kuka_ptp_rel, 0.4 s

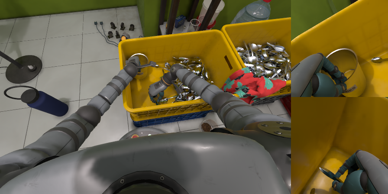R joints 30 27 -49 63 83 -74 -76, 345 -111 320, -27 -3 -96, -5 100 -2, 1, tips 15 34 124, 16 57 125, 7 44 65, -10 42 58, -21 41 52. L joints 34 -1 -49 57 -6 -45 60, 549 -41 371, 13 -19 -97, -99 -4 -12, 0, tips 15 -35 124, 23 -49 125, 6 -51 125, -11 -43 56, -22 -42 51. Torso joints 373. Camera 110 -10 989, 37 -6 -93, -16 -99 0

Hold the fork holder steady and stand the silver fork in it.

R: PTP_REL {A1 2.32, A2 9.23, A3 4.52, A4 12.55, A5 4.04, A6 -7.60, A7 7.58}
R: GRIP(0.0)
R: SET_thumb({thumb_x -0.7, thumb_y -2.3, thumb_z 0.7})
R: SET_middle({middle_x 0.0, middle_y 0.6, middle_z 1.7})
R: SET_ring({ring_x -0.2, ring_y -0.7, ring_z 3.8})
R: SET_little({little_x -0.5, little_y -0.3, little_z 0.9})
